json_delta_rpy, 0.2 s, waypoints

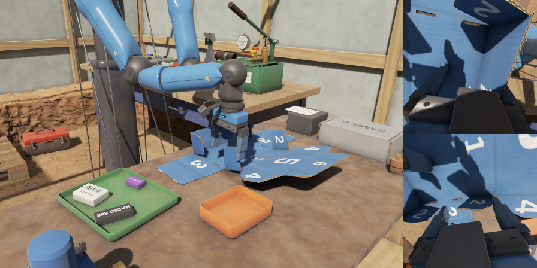R 582 -91 70, -5 1 -100, 99 -15 -6, 94. L 465 23 19, -6 -16 -98, -99 16 4, 94. Base. Camera 1080 -767 440, -62 70 -36, 75 66 0

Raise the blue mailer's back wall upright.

{"right": {"position": {"x": -18.9, "y": 3.0, "z": 5.4}, "rotation": {"roll": 0.0, "pitch": 1.6, "yaw": 0.1}}, "left": {"position": {"x": 0.3, "y": 0.1, "z": -7.8}, "rotation": {"roll": 0.1, "pitch": 1.7, "yaw": 0.0}}, "base": {"forward": -0.2, "left": 0.1, "turn_left": 0.0}}
